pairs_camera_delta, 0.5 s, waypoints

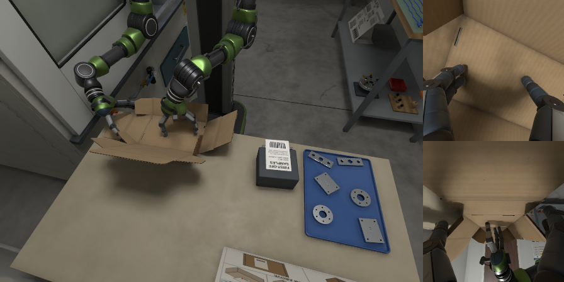R -320 -76 857, 73 52 45, 16 -76 63, 126, tips 0 -87 138, 12 87 139, -12 89 138. L -122 -38 832, 9 74 67, -99 14 -2, 100, tips 0 59 146, 12 -58 147, -12 -58 147. Base. Camera 1472, -4 -58 -82

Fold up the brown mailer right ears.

R: position x=+6 y=+1 z=-23 rotation rx=-0.2 ry=+0.3 rz=-2.8 grip=-28 thumb thumb_x=+0 thumb_y=+37 thumb_z=+11 index index_x=+0 index_y=-30 index_z=+10 middle middle_x=+0 middle_y=-27 middle_z=+10 | L: position x=+2 y=+4 z=+8 rotation rx=+0.1 ry=-0.2 rz=+0.0 grip=+1 thumb thumb_x=+0 thumb_y=+2 thumb_z=+0 index index_x=+0 index_y=+0 index_z=+0 middle middle_x=+0 middle_y=+2 middle_z=+1 | base forward=+1 left=+0 turn_left=+0.0
